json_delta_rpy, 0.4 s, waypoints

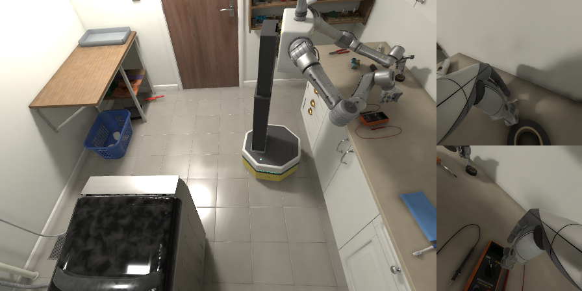R 600 -227 1030, 0 0 -100, 94 35 0, 4, tips 17 36 122, 19 65 124, 7 47 80, -11 43 71. L 855 277 909, 35 -16 -93, -41 -91 0, 8, tips 17 -33 123, 18 -68 124, 7 -47 80, -11 -43 71. Base. Camera -41 -1453 2017, -20 60 -78, 97 22 -9

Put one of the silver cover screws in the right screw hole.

{"right": {"position": {"x": -0.3, "y": 0.3, "z": 0.2}, "thumb": {"thumb_x": 0.5, "thumb_y": 0.4, "thumb_z": 0.5}, "index": {"index_x": -0.1, "index_y": 0.2, "index_z": 0.1}, "middle": {"middle_x": -1.0, "middle_y": 0.1, "middle_z": 0.3}, "ring": {"ring_x": 0.0, "ring_y": 0.0, "ring_z": -0.5}}, "left": {"position": {"x": 2.8, "y": -1.6, "z": -10.4}, "rotation": {"roll": 0.1, "pitch": -0.4, "yaw": -0.1}, "grip": 0.07, "thumb": {"thumb_x": -0.5, "thumb_y": 0.1, "thumb_z": 0.0}, "index": {"index_x": -0.3, "index_y": 0.0, "index_z": -0.1}, "middle": {"middle_x": -0.1, "middle_y": 0.1, "middle_z": 0.8}, "ring": {"ring_x": 0.0, "ring_y": -0.4, "ring_z": 0.5}}, "base": {"forward": 0.1, "left": -0.1, "turn_left": 0.0}}
